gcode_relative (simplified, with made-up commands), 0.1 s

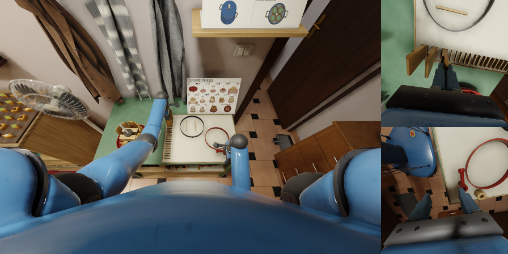R 321 -218 176, 0 0 -100, 100 -3 0, 67. L 622 173 136, 0 0 -100, -100 -1 0, 8. Base. Head 0 61. Camera 96 0 936, 49 0 -87, 0 -100 0

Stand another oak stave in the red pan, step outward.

T2 G91 G1 X-0.4 Y0.0 Z5.4 A0.0 B0.0 C0.0 S0.0
